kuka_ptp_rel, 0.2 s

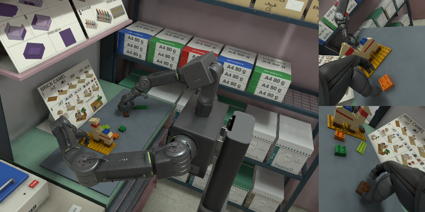R joints 91 70 -110 98 100 -35 -20, 524 -310 59, 0 0 -100, 76 65 0, 44, tips 12 11 104, 20 67 105, 5 68 105, -8 34 55, -18 33 50. L joints 74 32 -80 71 111 -71 -70, 555 92 71, 1 0 -100, 20 98 0, 44, tips 13 -11 104, 20 -68 105, 5 -68 105, -9 -34 55, -18 -33 49. Torso joints 740. Base. Camera -49 920 1024, 24 -80 -56, -92 -38 14

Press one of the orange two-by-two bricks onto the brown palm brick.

R: PTP_REL {A1 -0.06, A2 -0.06, A3 -0.03, A4 -0.03, A5 -0.05, A6 0.08, A7 0.04}
R: GRIP(44.3)
L: PTP_REL {A1 0.16, A2 0.81, A3 -1.99, A4 0.41, A5 1.33, A6 1.41, A7 -1.41}
L: GRIP(44.1)
